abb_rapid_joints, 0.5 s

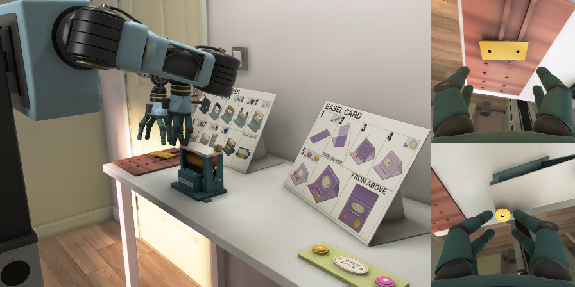R joints 71 5 -85 83 -102 91 3, 405 66 148, -11 3 -99, -27 -96 0, 32, tips 18 -24 131, 19 24 131, -19 23 131, -19 -23 131. L joints 94 51 -125 83 -75 68 -51, 467 326 85, -18 -4 -98, 24 -97 0, 109, tips 19 62 131, 19 -63 131, -19 -63 131, -19 63 131. Torso joints 819. Base. Camera -228 -994 479, 57 78 -27, 80 -60 -3
T_ROB_R: MoveAbsJ [71.2,5.1,-84.7,83.2,-102.5,90.7,2.6], vmax, fine, tool0;
T_ROB_R: g_MoveTo 31.7;
T_ROB_R: Set_thumb [18.1,-24.2,131.1];
T_ROB_R: Set_index [18.6,23.7,131.3];
T_ROB_R: Set_middle [-18.6,23.3,130.9];
T_ROB_R: Set_ring [-18.6,-23.3,130.8];
T_ROB_L: MoveAbsJ [94.4,51.5,-124.8,83.1,-75.1,67.6,-50.9], vmax, fine, tool0;
T_ROB_L: g_MoveTo 108.6;
T_ROB_L: Set_thumb [19.0,62.2,130.9];
T_ROB_L: Set_index [18.6,-62.6,131.0];
T_ROB_L: Set_middle [-18.6,-63.0,131.1];
T_ROB_L: Set_ring [-18.6,62.8,131.1];
Set_torso [819.3];
Set_base [0.0,0.0,0.0];

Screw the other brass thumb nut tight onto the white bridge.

T_ROB_R: MoveAbsJ [76.6,3.6,-90.8,82.0,-100.6,92.6,-68.0], vmax, fine, tool0;
T_ROB_R: g_MoveTo 31.9;
T_ROB_R: Set_thumb [18.1,-24.1,131.2];
T_ROB_R: Set_index [18.6,23.8,131.7];
T_ROB_R: Set_middle [-18.6,22.8,130.8];
T_ROB_R: Set_ring [-18.6,-22.9,130.8];
T_ROB_L: g_MoveTo 108.7;
T_ROB_L: Set_thumb [19.0,62.4,130.9];
T_ROB_L: Set_index [18.6,-62.5,131.1];
T_ROB_L: Set_middle [-18.6,-62.3,131.0];
T_ROB_L: Set_ring [-18.6,62.4,130.8];
